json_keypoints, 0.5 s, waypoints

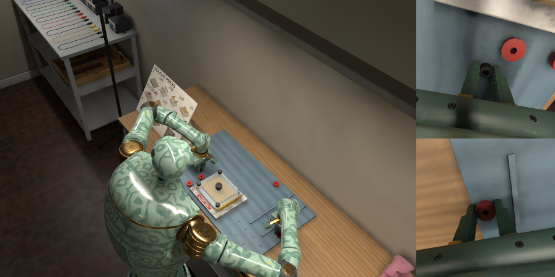R 474 -293 884, 0 0 -100, 0 100 0, 28. L 407 212 884, 0 0 -100, -100 0 0, 19. Base. Camera -316 -775 2354, 43 55 -71, 80 -59 2
{"right": {"points": [473.5, -293.5, 1004.0, 473.5, -317.5, 884.0, 473.6, -269.3, 884.1]}, "left": {"points": [407.3, 211.9, 1004.0, 387.8, 212.3, 884.0, 426.9, 212.4, 884.0]}, "base": [0.0, 0.0, 0.000]}

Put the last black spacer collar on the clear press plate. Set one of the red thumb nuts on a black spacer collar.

{"right": {"points": [473.7, -292.9, 1002.6, 473.7, -312.0, 882.6, 473.7, -274.0, 882.6]}, "left": {"points": [408.8, 204.1, 1034.9, 391.7, 204.5, 914.9, 425.9, 204.5, 914.9]}, "base": [0.0, 0.1, 0.000]}
